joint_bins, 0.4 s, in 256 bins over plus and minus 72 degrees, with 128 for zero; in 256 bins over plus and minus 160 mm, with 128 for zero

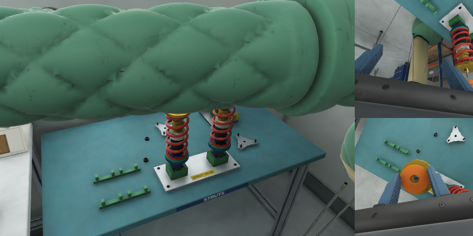R joints 88 -3 -98 109 -124 72 73, 544 375 370, 35 35 -87, 71 -71 0, 49. L joints 106 86 -114 102 110 -102 46, 546 641 384, -44 -25 -86, 50 -87 0, 110. Torso joints 816. Camera -136 605 744, 79 -27 -55, -31 -95 2

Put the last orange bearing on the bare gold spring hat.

127 128 128 128 127 128 128 92 128 128 128 128 128 128 128 255 128
